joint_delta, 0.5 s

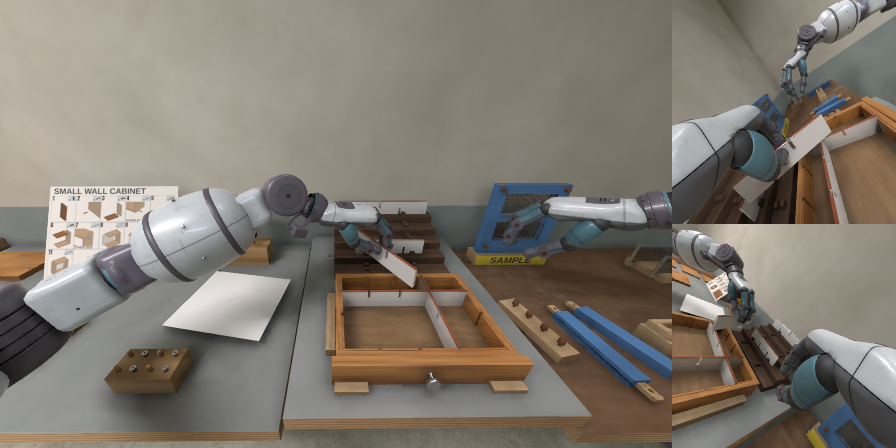R joints 125 96 -82 112 120 -44 -31, 647 -472 176, 29 23 -93, 74 56 37, 20, tips 22 52 151, 30 96 155, 6 90 155. L joints 111 31 -67 102 96 -48 -18, 723 -142 140, 7 -39 -92, -14 91 -40, 0, tips 28 -72 143, 30 -91 156, 6 -84 156. Torso joints 289. Camera 267 -9 449, 89 -9 -44, -10 -100 0

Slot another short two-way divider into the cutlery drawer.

R500500500500499500500499t500500500i500500500 L452497546485690364244500t500488493i500507499m500509497
